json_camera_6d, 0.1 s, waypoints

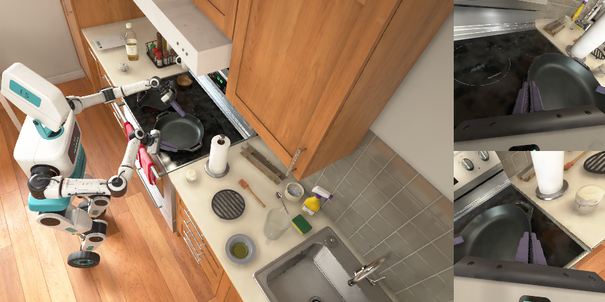R -301 -11 1796, 65 26 71, -12 96 -24, 6. L -279 -234 1977, 60 72 35, -1 45 -89, 6. Base. Camera 1473, 11 -61 -78
{"right": {"position": [-0.301, -0.011, 1.796], "rotation": [0.749, -0.074, -0.658, -0.118, 0.963, -0.243], "gripper": 0.006}, "left": {"position": [-0.279, -0.234, 1.977], "rotation": [0.799, -0.534, -0.278, -0.013, 0.447, -0.895], "gripper": 0.006}, "base": [0.000, 0.000, 0.000]}

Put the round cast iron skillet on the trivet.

{"right": {"position": [-0.300, -0.019, 1.779], "rotation": [0.749, -0.098, -0.656, -0.106, 0.958, -0.265], "gripper": 0.000}, "left": {"position": [-0.279, -0.242, 1.959], "rotation": [0.794, -0.532, -0.295, -0.021, 0.461, -0.887], "gripper": 0.000}, "base": [0.000, 0.000, 0.000]}
